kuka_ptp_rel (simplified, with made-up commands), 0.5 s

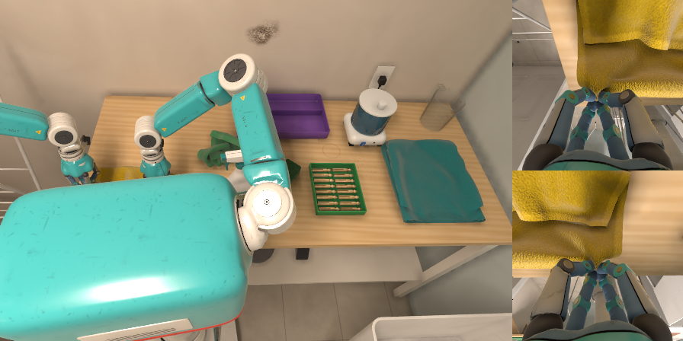R joints 103 24 -104 106 -70 55 55, 305 -12 110, -19 3 -98, -80 -59 13, 3, tips 0 -13 121, 6 0 122, 0 4 125, -5 0 127. L joints 101 53 -114 118 -75 58 18, 339 201 110, -20 3 -98, 57 -81 -14, 1, tips 0 9 120, 10 0 121, 0 -6 125, -2 0 126. Torso joints 556. Base. Camera -244 -152 992, 54 -15 -83, -18 -98 7

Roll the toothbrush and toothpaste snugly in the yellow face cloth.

R: PTP_REL {A1 0.25, A2 2.67, A3 1.56, A4 -8.61, A5 2.68, A6 5.73, A7 -9.88}
R: GRIP(0.0)
L: PTP_REL {A1 1.15, A2 -2.67, A3 2.73, A4 -12.10, A5 5.49, A6 4.01, A7 -8.79}
L: GRIP(0.0)
